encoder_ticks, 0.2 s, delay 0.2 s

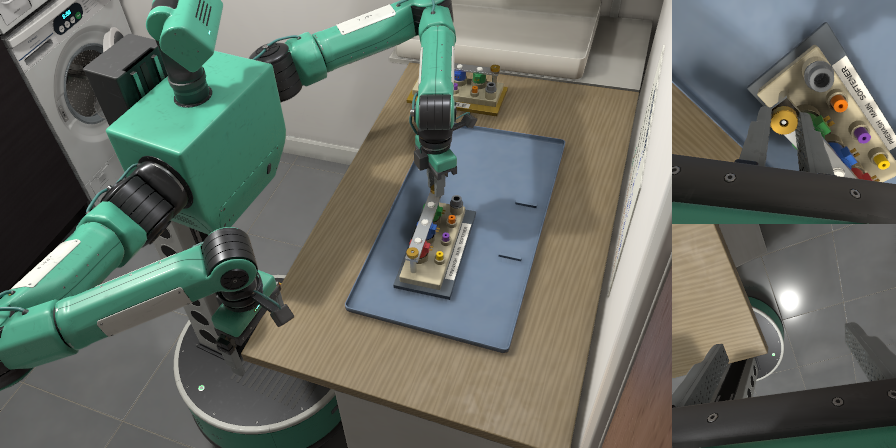R joints 140 71 -120 120 -68 98 -134, 440 -372 246, 0 0 -100, 0 -100 0, 110. L joints 101 50 -99 119 -84 86 -62, 500 211 108, 0 0 -100, 77 -64 0, 24. Torso joints 578. Base. Camera 956 -796 1161, -42 56 -72, 86 49 -12
3643,2857,686,3412,1275,3168,527,110,3199,2621,926,3397,1093,3031,1343,24,578,0,0,2048

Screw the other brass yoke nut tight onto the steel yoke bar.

3641,2859,685,3415,1272,3165,527,110,3176,2622,948,3397,1083,3043,740,0,580,0,0,2048
